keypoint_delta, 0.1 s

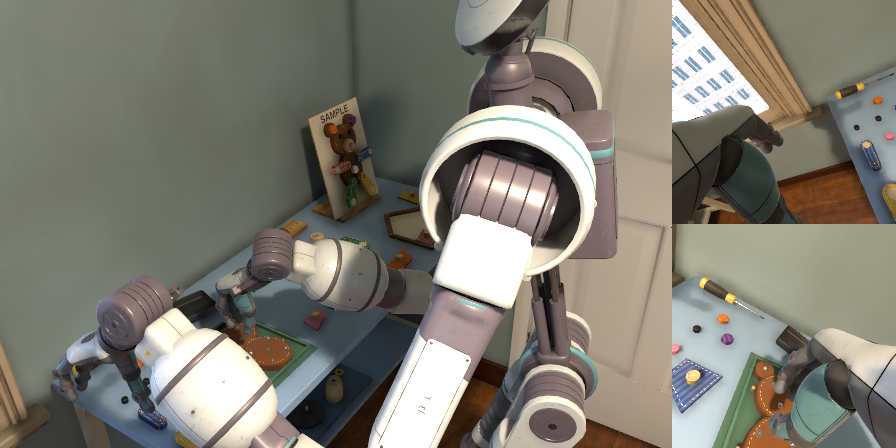R -259 939 1204, 0 100 0, -71 0 70, 26, tips 22 35 153, 34 81 155, 9 82 154. L -422 805 847, 0 100 0, 94 0 -34, 119, tips 21 13 152, 30 -130 154, 6 -130 154. Base. Camera 1045, -2 50 87, 100 4 0

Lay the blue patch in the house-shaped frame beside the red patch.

R460513462505500499492500498t500500500i500500500m500500500 L500499500499500501499500501 B500500500
